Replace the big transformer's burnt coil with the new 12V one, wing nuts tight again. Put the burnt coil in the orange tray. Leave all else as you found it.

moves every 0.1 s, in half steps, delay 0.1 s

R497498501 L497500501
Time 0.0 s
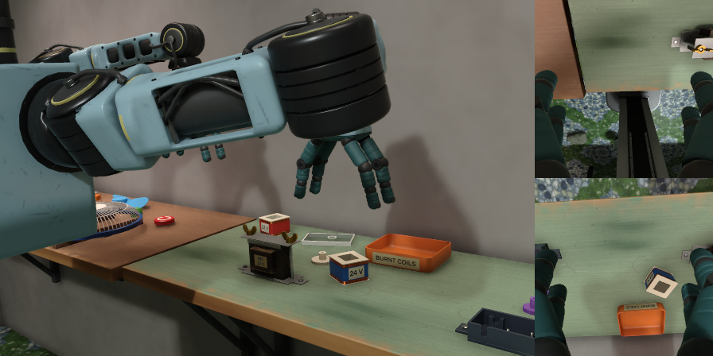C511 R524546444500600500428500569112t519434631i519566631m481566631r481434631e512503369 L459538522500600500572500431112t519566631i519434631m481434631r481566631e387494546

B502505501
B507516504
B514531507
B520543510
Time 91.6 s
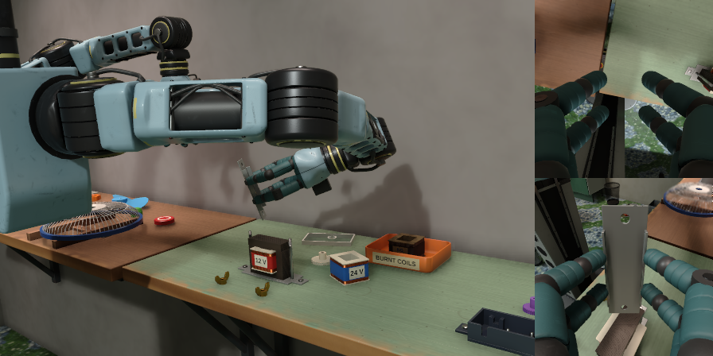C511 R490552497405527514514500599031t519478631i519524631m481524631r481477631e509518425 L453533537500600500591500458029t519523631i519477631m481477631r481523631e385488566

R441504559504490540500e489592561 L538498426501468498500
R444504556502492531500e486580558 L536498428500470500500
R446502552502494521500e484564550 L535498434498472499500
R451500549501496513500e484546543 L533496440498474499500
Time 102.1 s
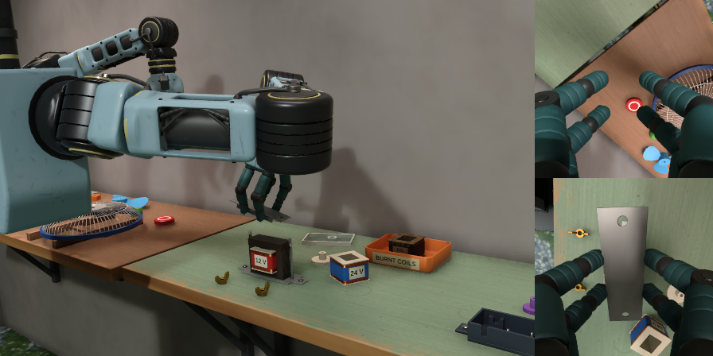C511 R494564494484598512559500580030t519477630i519523631m481524631r481477631e506519412 L443531555500600500402500481026t519521631i519479631m481479631r481521631e371495575

R506532492480514473500e509508536
R501532496486508485500
R500528497493504493500
R497524498
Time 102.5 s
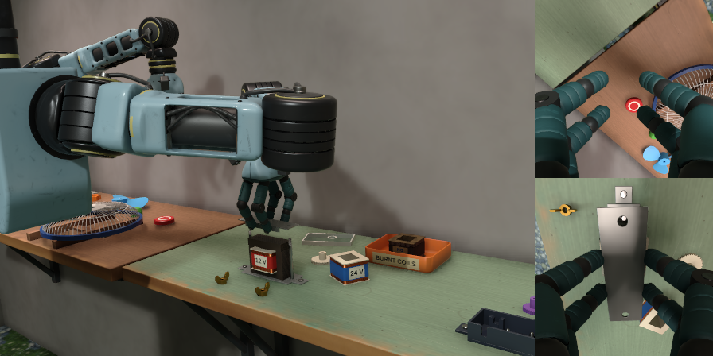C511 R496569492499600501565500576030t519477630i519523631m481524631r481477631e507520416 L443531555500600500402500481026t519521631i519479631m481479631r481521631e371495575

R496516499
R496510499
Rt500512497i500480493
R498500499
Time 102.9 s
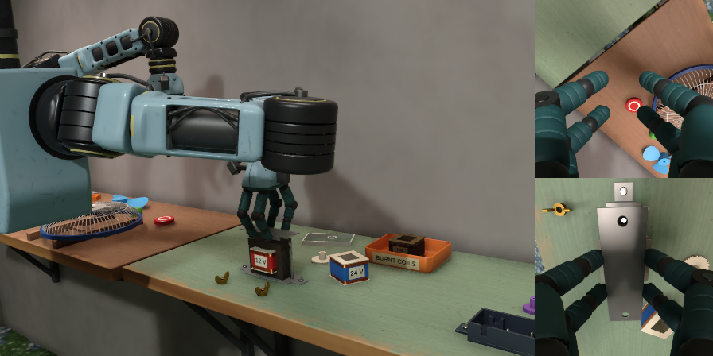C511 R496572492500600501566500575030t519477630i519523631m481524631r481477631e507521416 L443531555500600500402500481026t519521631i519479631m481479631r481521631e371495575

hold
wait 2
R500498500500502500500
R500500500500504500500
R498502499
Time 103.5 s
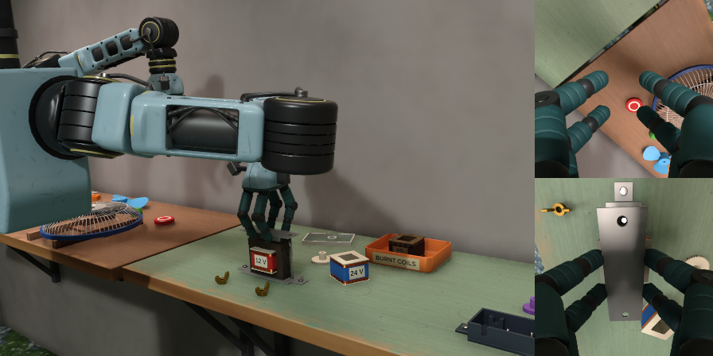C511 R496573492500600500566500575031t519477631i519523631m481524631r481477631e507521416 L443531555500600500402500481026t519521631i519479631m481479631r481521631e371495575

R498504499
R498508499
R498510499
R498512499
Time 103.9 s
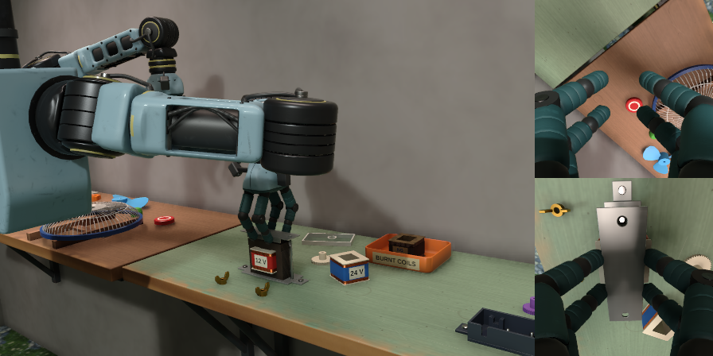C511 R496574492500600500567500574031t519477631i519523631m481524631r481477631e507521416 L443531555500600500402500481026t519521631i519479631m481479631r481521631e371495575

R497512500
hold
hold
R497500498
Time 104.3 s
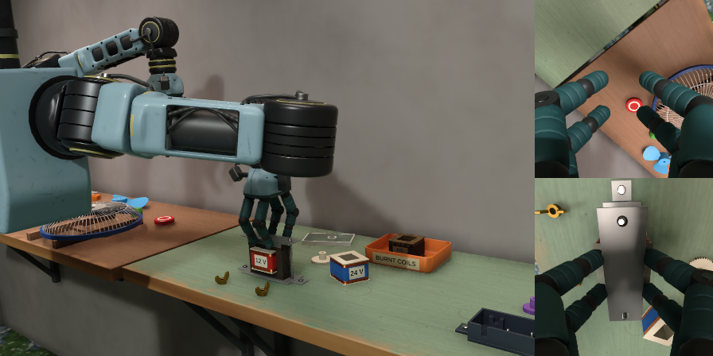C511 R496576492500600500567500574031t519477631i519523631m481524631r481477631e507522416 L443531555500600500402500481026t519521631i519479631m481479631r481521631e371495575

hold
hold
Rt500510497i500483494m500482494r500517494
Rt500504499i500493498m500492498r500507498
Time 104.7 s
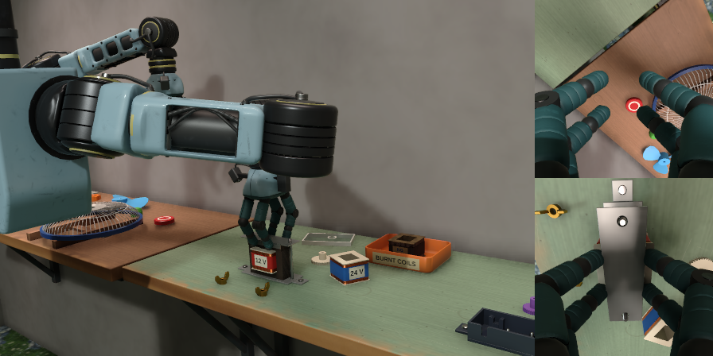C511 R496576492500600500567500574032t519476631i519524631m481525631r481476631e507522416 L443531555500600500402500481026t519521631i519479631m481479631r481521631e371495575

Rt500499500i500501500m500501500r500499500
R497496500t500497500i500503500m500503500r500497500
R497484500t500496500i500505500m500505500r500496500
R498468499500502500500
R497446493500512500500r500496500
R496432485500528500500t500499500m500501500
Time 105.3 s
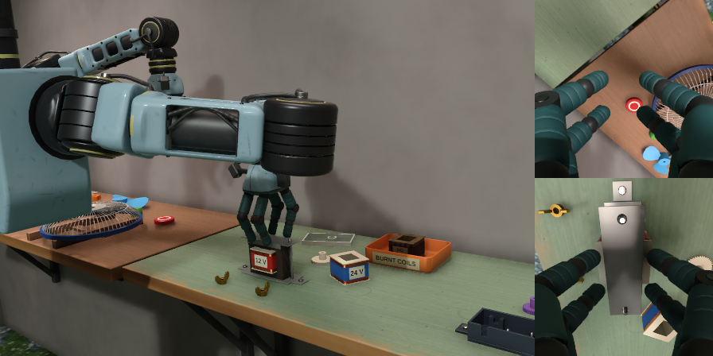C511 R496572492500600501568500573040t519472631i519529631m481529631r481473631e507521416 L443531555500600500402500481026t519521631i519479631m481479631r481521631e371495575

R494442471500554500500r500498500
R490464459497578500500
R489486450497594500500
R488502445497602500500
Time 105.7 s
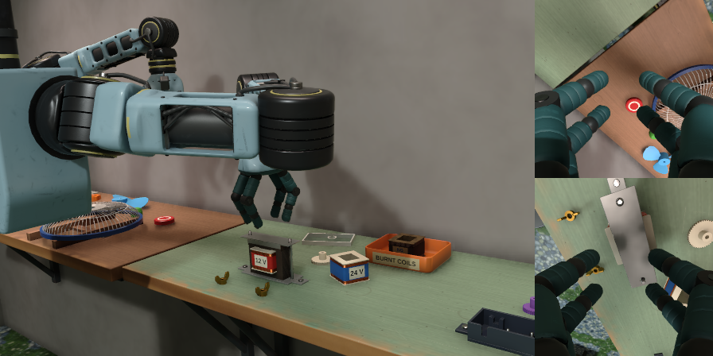C511 R495564486500600500591500541041t519472631i519529631m481529631r481471631e506518411 L443531555500600500402500481026t519521631i519479631m481479631r481521631e371495575

R488526445500606500500
R488548445500608500500t500499500
R488566445500606500500
R488572445498602499500
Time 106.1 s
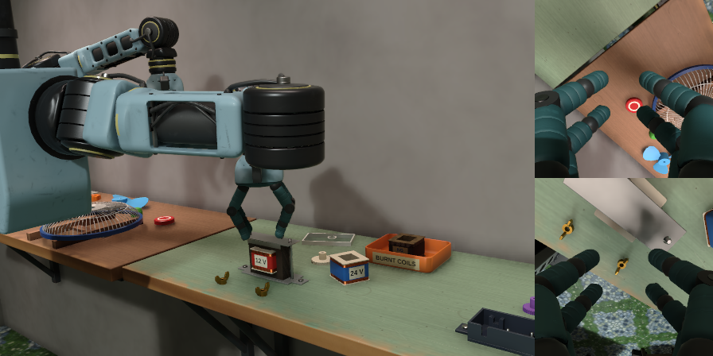C511 R493571476500600500598500478042t519471631i519529631m481529631r481471631e501516400 L443531555500600500402500481026t519521631i519479631m481479631r481521631e371495575

R489566453498588499500
R489554463500570500500
R495538477500544500500
R496524488500524500500
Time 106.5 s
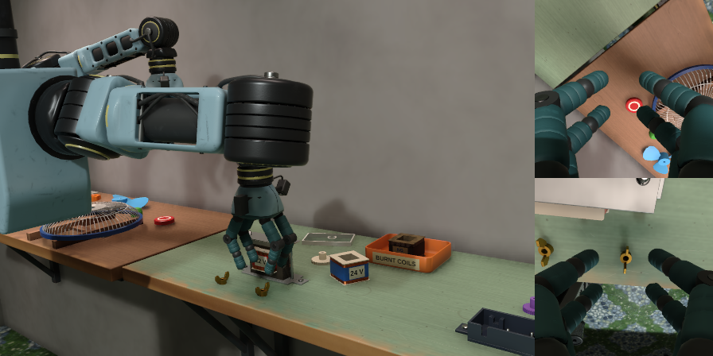C511 R492581469500600500578500437042t519471631i519529631m481529631r481471631e498515394 L443531555500600500402500481026t519521631i519479631m481479631r481521631e371495575

R496512495
R497504498
hold
hold
R499514502t500504500i500495500m500495500r500505500
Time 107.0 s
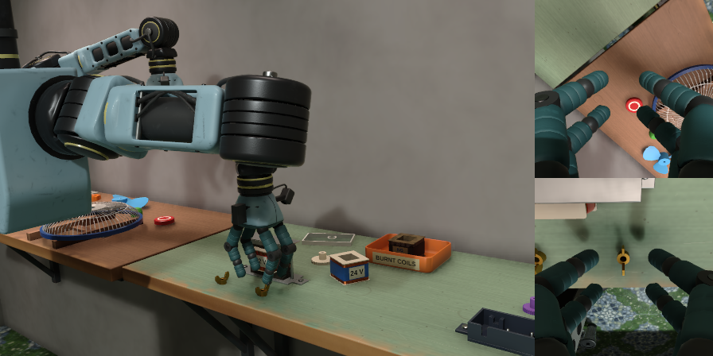C511 R492583469500600500575500434042t519471631i519529631m481529631r481471631e497515394 L443531555500600500402500481026t519521631i519479631m481479631r481521631e371495575

R499528502
R499538502500502500500t500504500i500495500m500495500r500505500
R497536500t500504500i500495500m500494500r500506500
R497524500t500504500i500495500m500494500r500506500
